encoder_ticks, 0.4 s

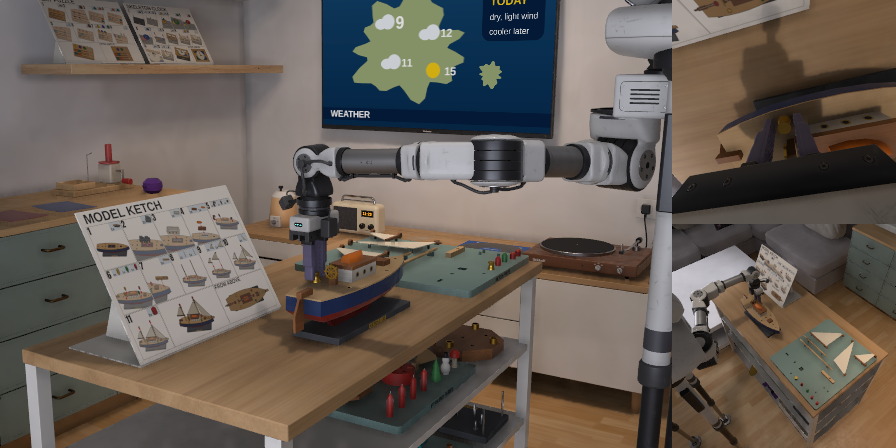R joints -74 95 95 74 84 86 -1, 734 369 120, 0 0 -100, 2 -100 0, 26. Torso joints 636. Base. Camera -153 1639 521, 54 -82 -19, -84 -55 0
1209,3128,3134,2892,2998,3028,2036,26,636,0,0,2048

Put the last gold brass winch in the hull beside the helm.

1187,3183,3089,2994,2957,3069,1952,26,636,0,0,2048
